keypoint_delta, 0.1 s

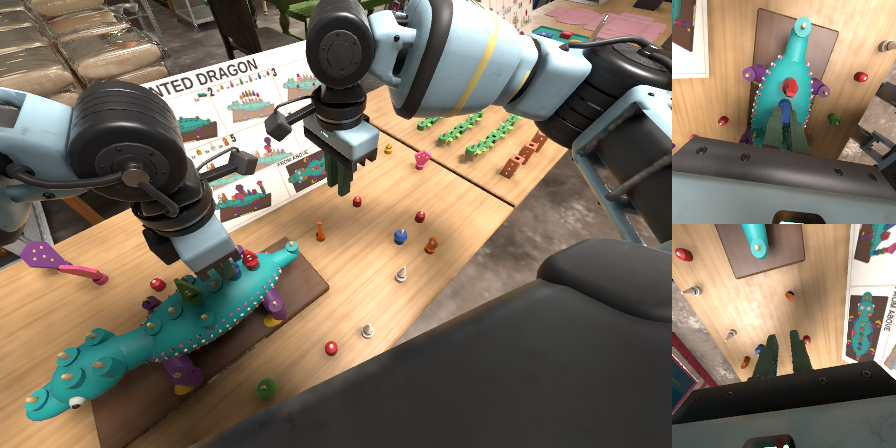R 4 314 324, 1 100 0, -64 0 77, 18. L -158 334 177, 1 100 1, 63 0 -77, 7. Base. Camera 473, 0 80 60, 100 0 0

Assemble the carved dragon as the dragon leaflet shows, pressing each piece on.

R500500500 L500500500507500492493500508 B500500500
